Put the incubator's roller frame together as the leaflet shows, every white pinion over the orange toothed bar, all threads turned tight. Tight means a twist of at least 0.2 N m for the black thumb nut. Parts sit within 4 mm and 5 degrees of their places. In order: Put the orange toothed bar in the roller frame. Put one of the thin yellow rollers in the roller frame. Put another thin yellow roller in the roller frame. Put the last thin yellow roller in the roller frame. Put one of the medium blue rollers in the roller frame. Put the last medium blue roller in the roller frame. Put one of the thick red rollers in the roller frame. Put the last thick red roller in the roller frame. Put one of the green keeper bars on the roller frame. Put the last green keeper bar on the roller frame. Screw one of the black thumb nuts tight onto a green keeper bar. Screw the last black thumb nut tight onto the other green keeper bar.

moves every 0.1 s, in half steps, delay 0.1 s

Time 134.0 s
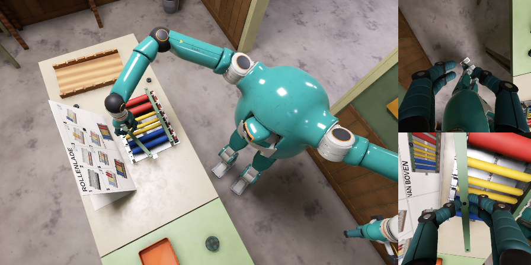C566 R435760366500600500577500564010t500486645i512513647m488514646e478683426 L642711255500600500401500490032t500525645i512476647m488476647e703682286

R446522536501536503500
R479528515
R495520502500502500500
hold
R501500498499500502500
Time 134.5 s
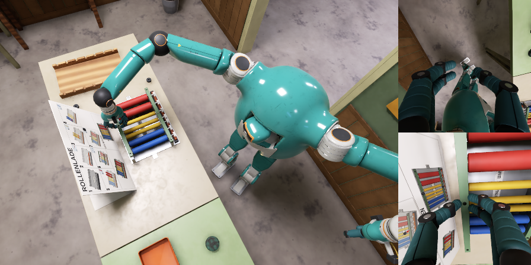C566 R425765373500600500589500545010t500486645i512513647m488514646e476687425 L642711255500600500401500490032t500525645i512476647m488476647e703682286

hold
hold
hold
R500504500501500498500
R500510500
R500512500503502497500
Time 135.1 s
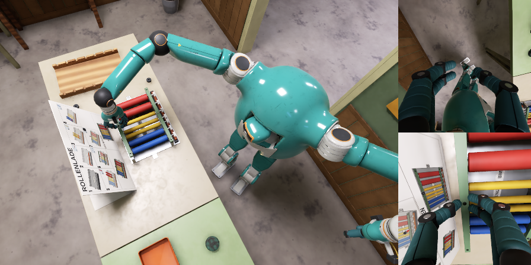C566 R425765373499600500589501545010t500486645i512513647m488514646e476687425 L642711255500600500401500490032t500525645i512476647m488476647e703682286

R500510500
R500510500
R500512500
R500512500
R500512500
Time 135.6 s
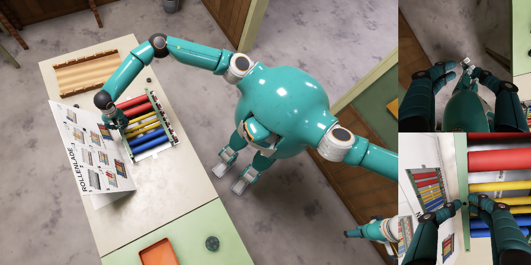C566 R425768373501600502590499544010t500486645i512513647m488514646e476689423 L642711255500600500401500490032t500525645i512476647m488476647e703682286

R500512500
R500510500
R500506500
hold
hold
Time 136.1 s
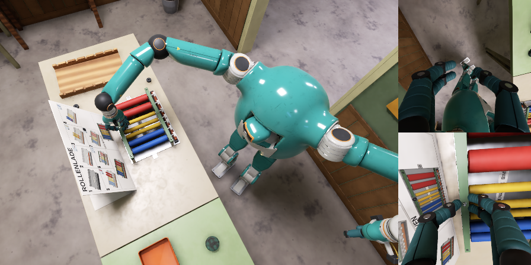C566 R425771373501600502590499544010t500486645i512513647m488514646e475690423 L642711255500600500401500490032t500525645i512476647m488476647e703682286

hold
Rt500509497i500493498m500493498
Rt500501500i500499500m500499500
Rt500499500i500501500m500501500
Rt500498500i500502500m500503500
Rt500497499i500504499m500504499
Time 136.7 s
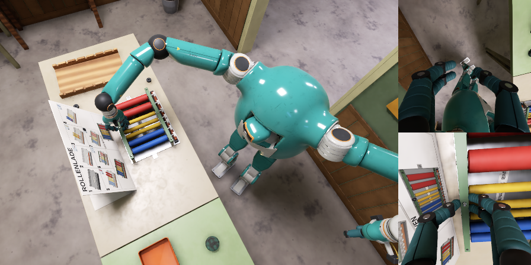C566 R425771373501600502590499544014t500484646i512515647m488515647e475690423 L642711255500600500401500490032t500525645i512476647m488476647e703682286

hold
Rt500497500i500503500m500502500
hold
hold
hold
R500474500t500493500i500507500m500507500
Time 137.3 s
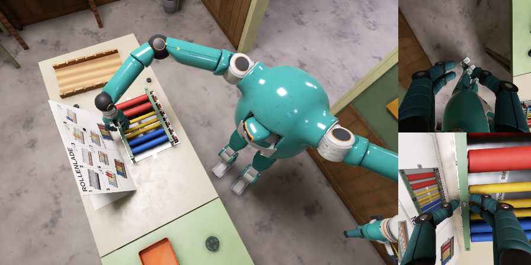C566 R425771373501600502590499544021t500480645i512519647m488519646e475690423 L642711255500600500401500490032t500525645i512476647m488476647e703682286

R503448508500496500500
R516442546498480499500
R529456590500464500500
R539476618500454500500
R543494624499450497500
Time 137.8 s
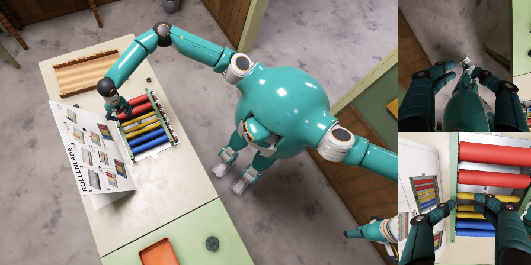C566 R429760386500600502580499560034t500474645i512525647m488525646e479685434 L642711255500600500401500490032t500525645i512476647m488476647e703682286

R544502629499448497500
R543500626500448500500
R543500626500450500500
R544500627501450498500
R543500626500448500500e580506579
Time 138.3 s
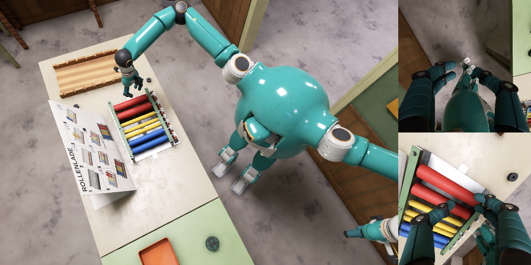C566 R441759420499600501544499590035t500474645i512526647m488525646e496684463 L642711255500600500401500490032t500525645i512476647m488476647e703682286

R541502624498448499500e581512571
R539516614498452499500e574512557
R534532601501460498500e558508537
R519548564500474500500e529506519
R508562527e500504500
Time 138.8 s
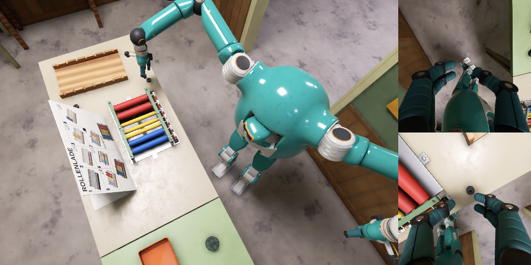C566 R451764451499600501504499600035t500474645i512526647m488525646e516685480 L642711255500600500401500490032t500525645i512476647m488476647e703682286

R500558506502496501500e485502494
R500546500
R500524500500500500500
hold
hold
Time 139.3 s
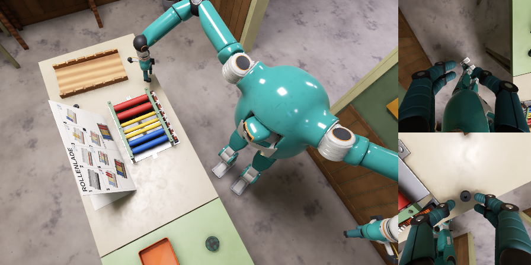C566 R451775452499600501501499600035t500474645i512526647m488525646e514686479 L642711255500600500401500490032t500525645i512476647m488476647e703681286

hold
R498516499
R498534499
R498536499
R499528502
R500516500
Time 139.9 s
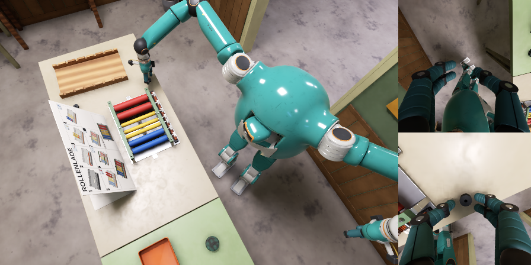C566 R451781452500600501501499600035t500474645i512526647m488525646e512686478 L642711255500600500401500490032t500525645i512476647m488476647e703681286

hold
R500500500
hold
Rt500504500i500495500m500496500
Rt500505500m500495500
Ri500495500
